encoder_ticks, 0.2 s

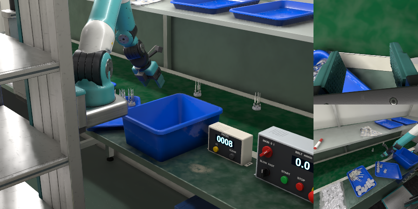R joints -36 43 117 16 -10 20, 671 133 121, 55 6 -83, 24 -97 8, 64. Torso joints 681. Camera -504 -1257 726, 61 71 -36, 76 -66 -2
1636,2536,3384,2231,1936,2270,64,681

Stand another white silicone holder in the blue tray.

1671,2597,3298,2283,1963,2312,64,681
